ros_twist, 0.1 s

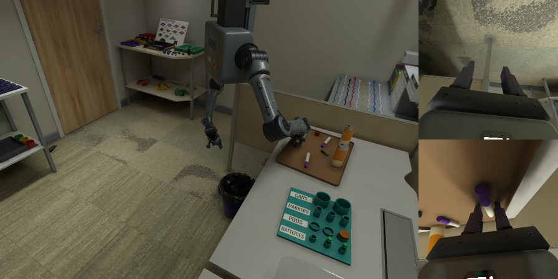R 420 -242 745, 48 43 -77, -66 75 0, 29. L 69 224 441, 42 28 -87, -56 83 0, 60. Base. Camera -517 -1295 1581, 27 79 -56, 96 -29 4

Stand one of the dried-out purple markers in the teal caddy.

right_twist: {linear: {x: 0.005, y: -0.002, z: 0.000}, angular: {x: 0.00, y: 0.00, z: 0.00}}
right_gripper: {position: 0.022}
left_twist: {linear: {x: 0.000, y: 0.000, z: 0.000}, angular: {x: 0.00, y: 0.00, z: 0.00}}
left_gripper: {position: 0.060}
cmd_vel: {linear: {x: 0.000, y: 0.000}, angular: {z: 0.00}}
